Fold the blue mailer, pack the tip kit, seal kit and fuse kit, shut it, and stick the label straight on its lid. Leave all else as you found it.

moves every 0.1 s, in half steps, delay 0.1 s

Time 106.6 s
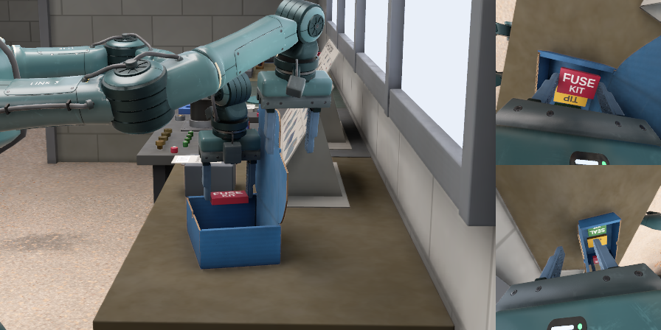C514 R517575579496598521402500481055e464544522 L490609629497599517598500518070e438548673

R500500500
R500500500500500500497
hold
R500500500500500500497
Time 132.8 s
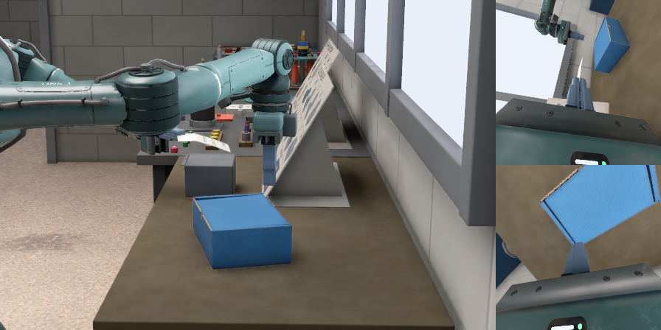C514 R510593596500600500513500599000e465548535 L466588672562499422500600499000e366554726

L521504394500488500500
L521504394500490500500
L523504395502490501500
L521506399502492501500e550552485
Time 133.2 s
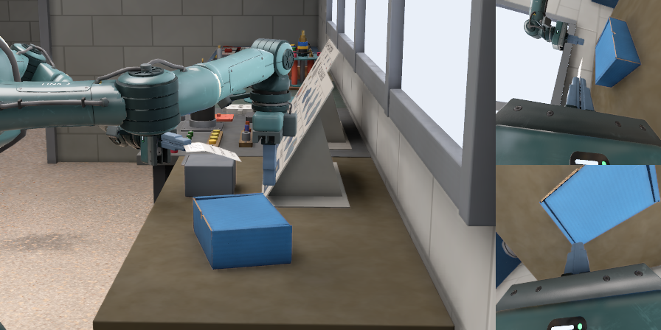C514 R510593596500600500513500599000e465548535 L471588650569499427501600499000e374560725

L521512408
L524516416502496501500
L527522418500498500500e540596460
L529526419e561562459
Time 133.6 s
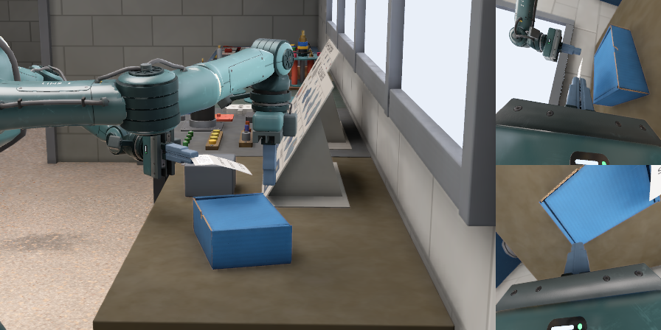C514 R510593596500600500513500599000e465548535 L476590631572500431500600500000e383577719

L538530418
R500500500 L542536420
L535540435501498503500
L525540450500500504500
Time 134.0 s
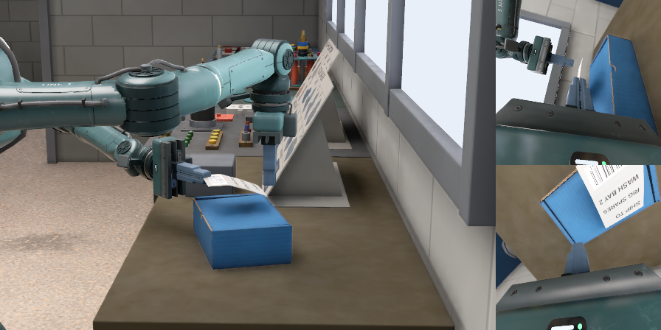C514 R510593596500600500513500599000e465548535 L484597614572500431500600499000e400583709

L515538474498500508500
L505536489499500511500
L500530500500500509500
L499520502499500506500
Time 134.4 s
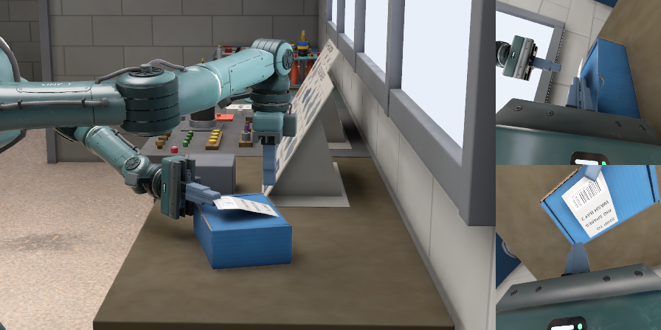C514 R510593596500600500513500599000e465548535 L486604609572503431494600498000e403585706

hold
L500504500
hold
hold
R500510513
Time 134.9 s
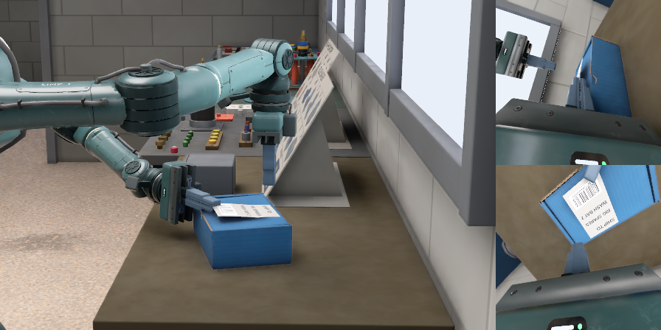C514 R510593596500600500513500599000e465548535 L486606609572504431492600498000e402586706

R500524527 L498502499
R499542547500498500500 L497500501
R498552557 L496500500
R497556556 L496500500
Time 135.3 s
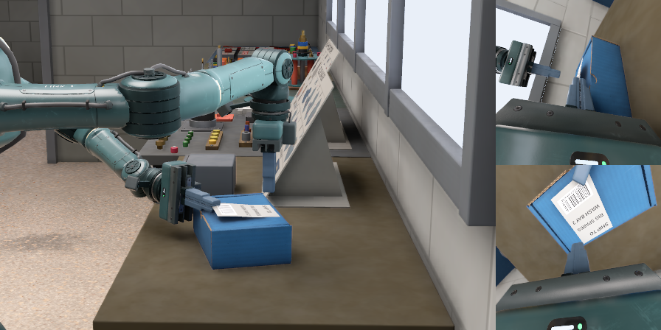C514 R509600602500600500512500599000e465550540 L486606609572504431492600498000e402586706

R497550541
R500542522
R501530507
R500520500 L500498500
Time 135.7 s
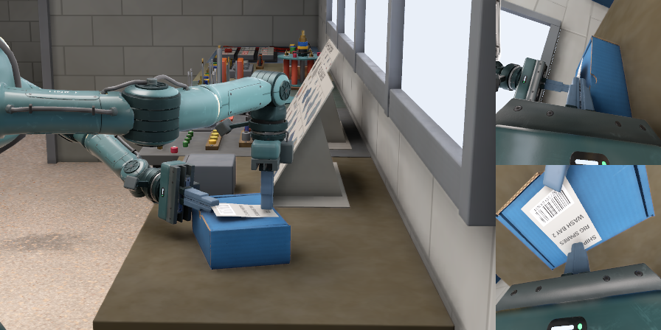C514 R509610610500600500512500599000e464555549 L486606609572504431492600498000e402585706

R501512498500500500500 L500498500500500500510
L500496500
L498496499
L496500498
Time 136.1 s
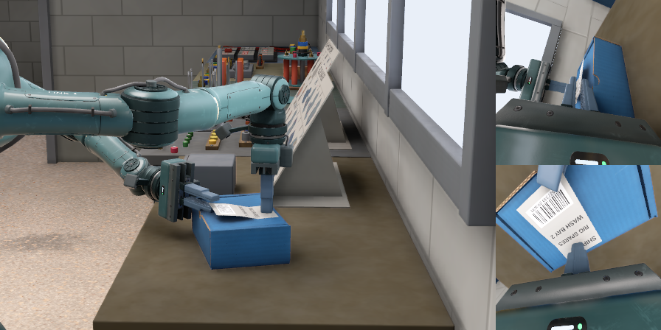C514 R509610610501600500512500599000e464555549 L486604609572504431492600498010e403585706

L490500497
L476500495
L464500491
L457504488503500504500
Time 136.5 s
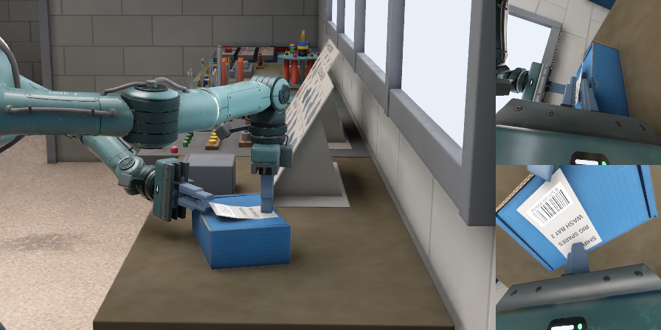C514 R509610610501600500512500599000e464555549 L482604608572504431492600498010e402584707

L461510483508500506497
L479518483517500511500
L497528483523502516500e560430487
L509534482528502520497e575412475
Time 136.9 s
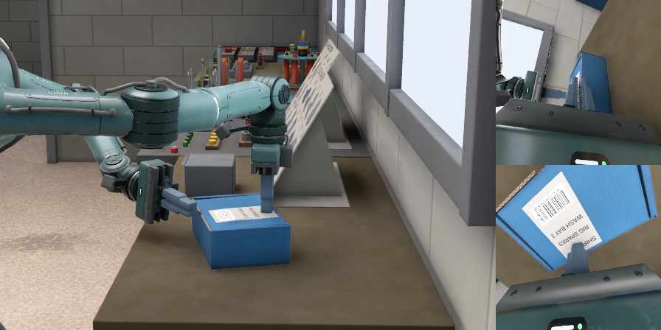C514 R509610610501600500512500599000e464555549 L475608604571517432484598508005e409574707

L513534487529502519500e577406462
L512528490523500516500
L511520496515500510500
L505510498508500506500
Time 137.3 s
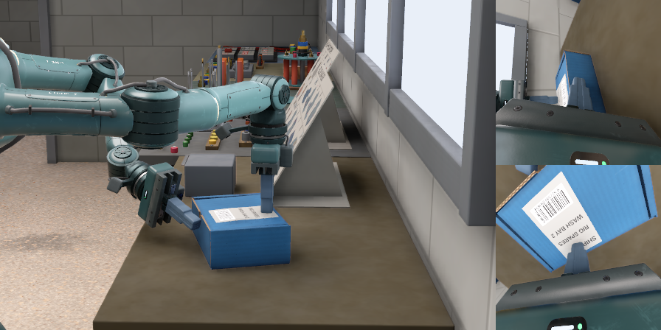C514 R509610610501600500512500599000e464555549 L477614601568536435474593524000e421559701

hold
hold
hold
R495510497
R488510496
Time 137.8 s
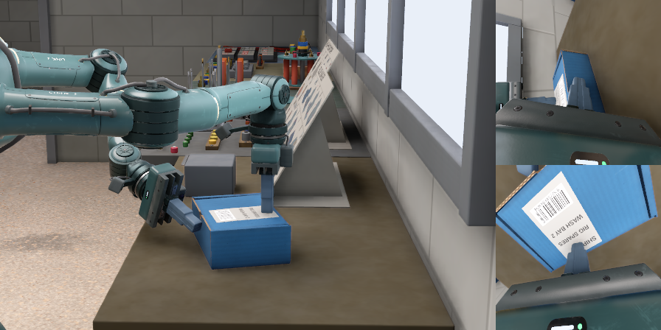C514 R509610610501600500512500599000e464555549 L477614601567537436473593526000e421558700

R479510494498500504500
R470512492
R464512491499500506500
R460512491
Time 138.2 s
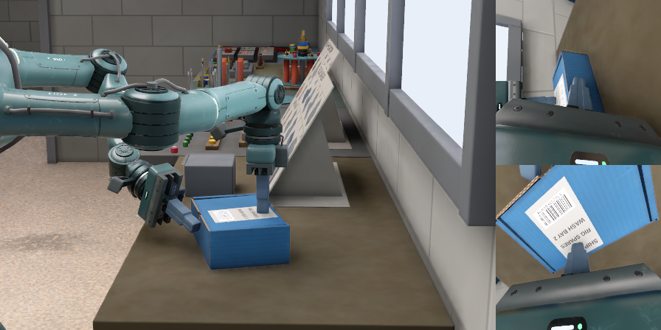C514 R506610609502600500512500599000e465556544 L477614601567537435473593526000e421558701

R458512490498500508500
R458510490
R458510490498500508500
R460510491498500508500
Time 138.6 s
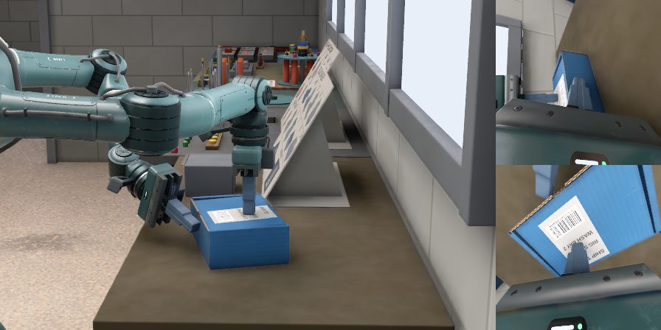C514 R499611607500600500512500599000e465557539 L477614601567537435473593526000e421558701

R460510491
R458510490499500506500
R458510490498500508500
R462510490
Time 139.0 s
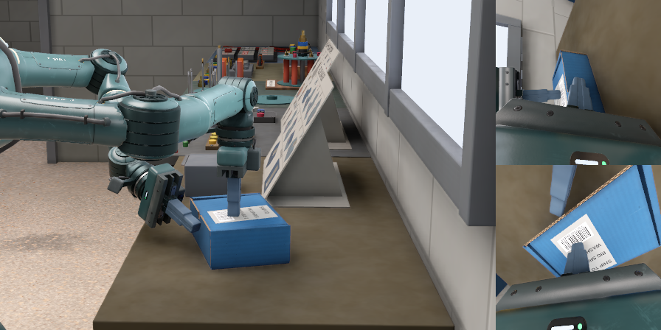C514 R492611606498600500513500599000e465557535 L477614601567537436473593526000e421558700

R468510493
R474508494
R480508495
hold
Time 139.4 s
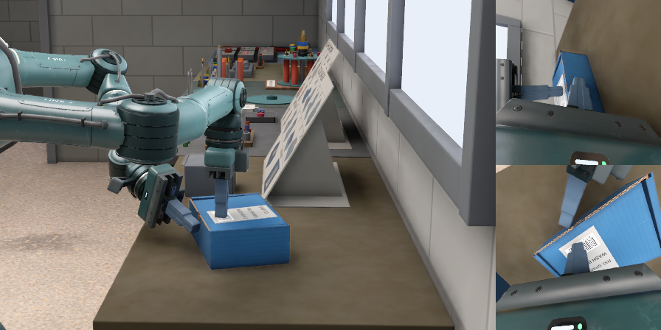C514 R487611605497600500513500599000e465558533 L477615601567538436473593526000e421558700

R492508498
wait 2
R490508497
R487510498498498504500
R486510497498496504500
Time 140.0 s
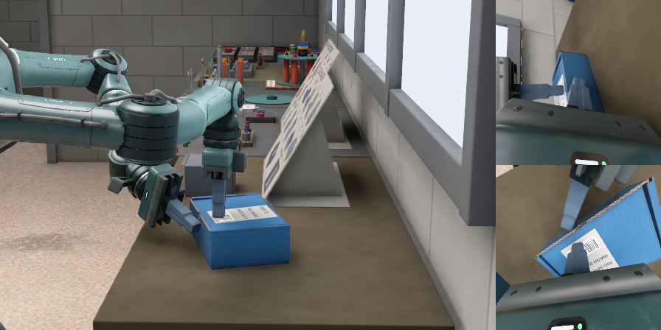C514 R487611605497600500513501599000e465558533 L477615601567538436473593526000e421558700

R486510497
R488506496
R493498496 L505498503
R496482498498498504500 L501496507e500492500
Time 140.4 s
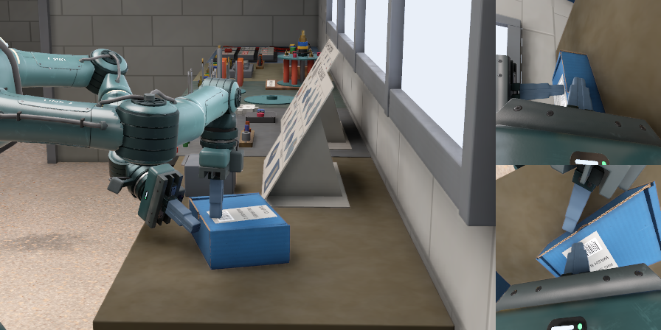C514 R485611604497600499511501599000e465558533 L477615601567538436473593526000e421558700

R505464498499498502508 L494492513500498500507e496480507
R511452487 L480484523e491464513
R516450472500500500516 L471474537500498500513e484448523
R521450453501500498500 L471464541e479438521
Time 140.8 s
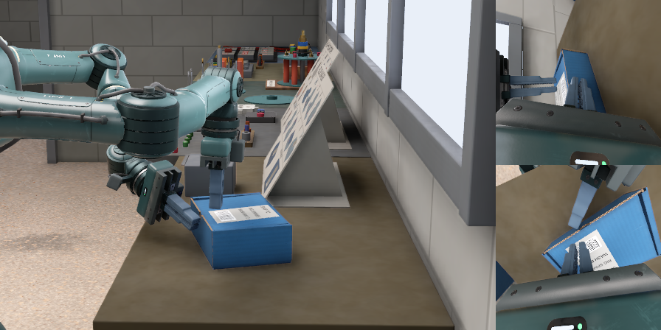C514 R486605603496600499510502599006e465555532 L476613604567538436473593526004e421554702

R525452436501500498518 L476460539500498500516e471442526
R527454424502500496500 L480458535e467452526
R527456419500500496520 L485458530500500500519e466456523
R527454418 L490456529e463460524
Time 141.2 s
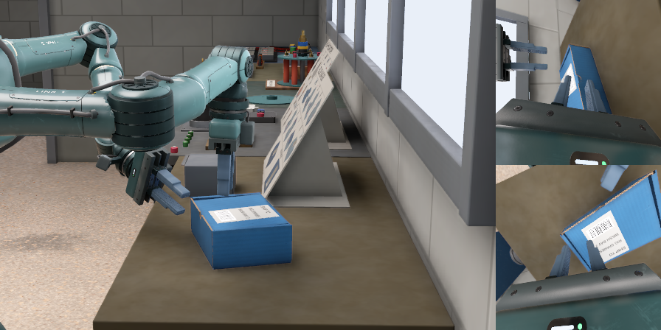C514 R491595591497600500511501599033e464550522 L470605612568537437473593526029e415543707

R527456419501500498518 L490460529500500500517e463462522
R526460430501500498500 L491460527e464460518
R521466439499500497500 L490462524499500502509e467458513
R513478460499500497500 L493472519e473470509
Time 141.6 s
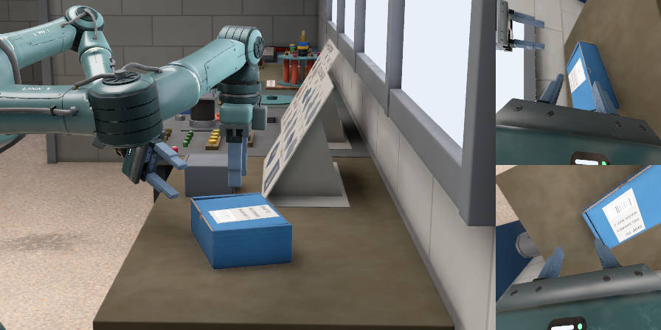C514 R497585573499600500511500599060e460545509 L468595619568537437473593526059e405532712

R509488478 L496482513e482484505
R504496491 Le488494505
hold
L500500500
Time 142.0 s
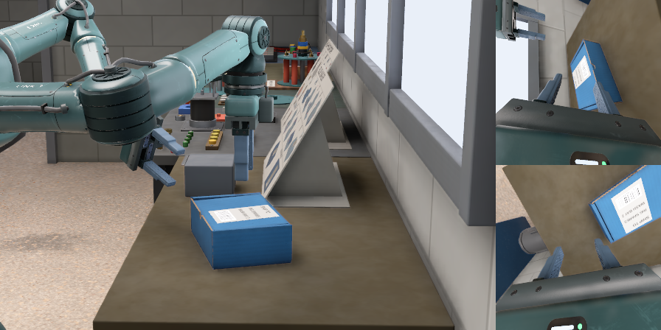C514 R499583569500600500511500599060e459545507 L467592621568538437472593526060e403530713

hold
hold
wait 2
R499502502
hold
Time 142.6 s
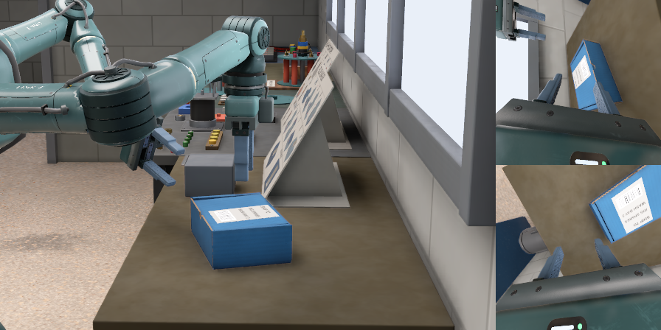C514 R499583569500600500511500599060e459545507 L467592621568538437472593526060e403530713

R500502500
hold
hold
L499496511
L497492525
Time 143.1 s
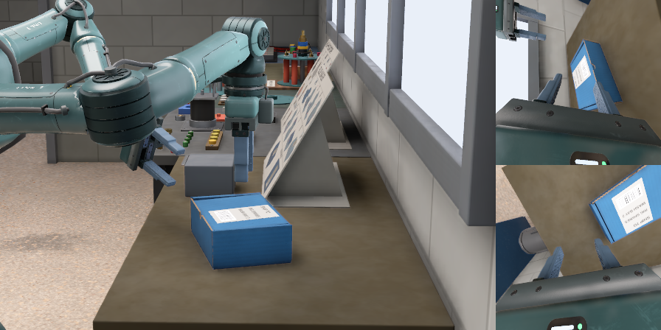C514 R499583569500600500511500599060e459545507 L467592622568538437472593526060e402530714

L496484545498500499500
L494480562
L493474577e408506537
L493472586e398514534
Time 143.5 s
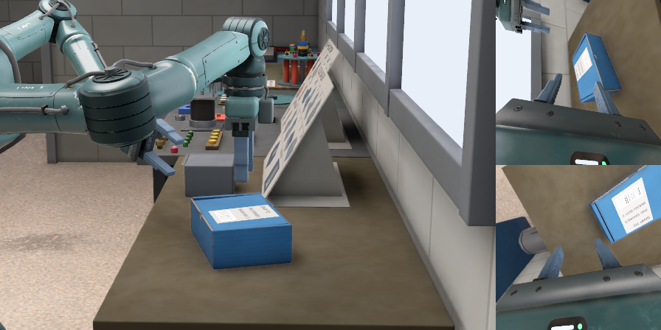C514 R499583569500600500511500599060e459545507 L465588634568537437473593525060e387531721

L493474581
L494478571
L496482554e438540512
L498490535
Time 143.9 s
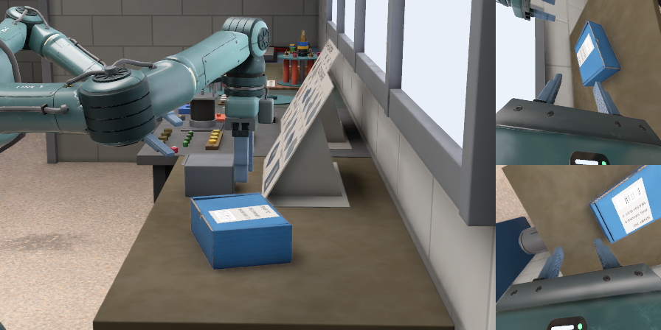C514 R499583569500600500511500599060e459545507 L464582649568537437473593525060e369538725

L500496518
hold
hold
hold
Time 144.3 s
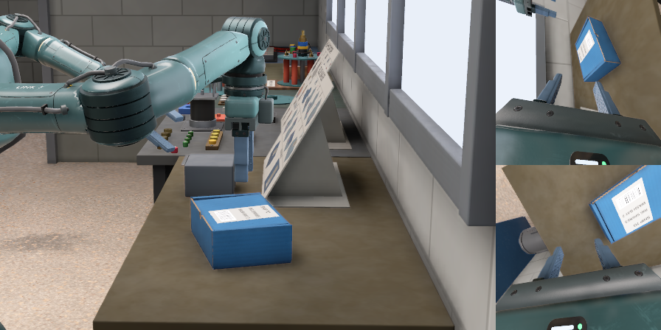C514 R499583569500600500511500599060e459545507 L464582652568537437473593526060e366540726

hold
hold
hold
hold
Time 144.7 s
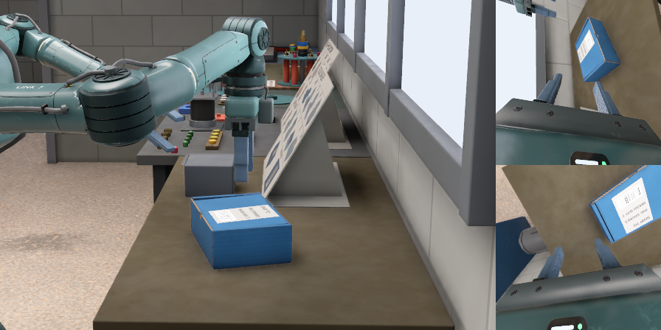C514 R499583569500600500511500599060e459545507 L464582652568537437473593525060e366540726

hold
hold
hold
hold
